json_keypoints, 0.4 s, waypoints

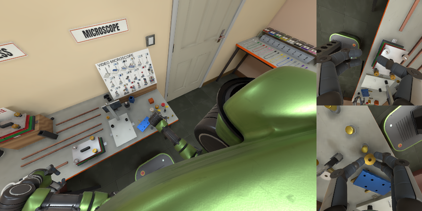R 403 -191 30, 0 0 -100, -86 51 0, 18, tips 0 -18 145, 12 19 146, -12 16 146. L 318 443 188, 0 0 -100, 98 21 0, 30, tips 0 24 130, 12 -23 131, -12 -23 131. Base. Camera 91 -33 879, 46 -26 -85, -49 -87 0
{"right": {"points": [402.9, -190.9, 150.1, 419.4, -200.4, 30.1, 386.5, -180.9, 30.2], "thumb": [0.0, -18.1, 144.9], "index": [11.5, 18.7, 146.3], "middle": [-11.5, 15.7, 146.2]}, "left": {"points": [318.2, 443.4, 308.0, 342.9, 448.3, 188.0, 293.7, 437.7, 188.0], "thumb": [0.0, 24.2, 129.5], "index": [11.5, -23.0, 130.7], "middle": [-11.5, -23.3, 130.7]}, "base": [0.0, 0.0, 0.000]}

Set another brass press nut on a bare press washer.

{"right": {"points": [399.6, -139.5, 190.4, 409.5, -145.4, 70.4, 389.5, -133.1, 70.5], "thumb": [0.0, -10.6, 142.8], "index": [11.5, 13.0, 144.2], "middle": [-11.5, 10.0, 144.3]}, "left": {"points": [318.1, 443.2, 308.0, 342.9, 448.2, 188.1, 293.4, 437.6, 188.0], "thumb": [0.0, 24.5, 129.6], "index": [11.5, -22.9, 130.9], "middle": [-11.5, -23.3, 130.9]}}
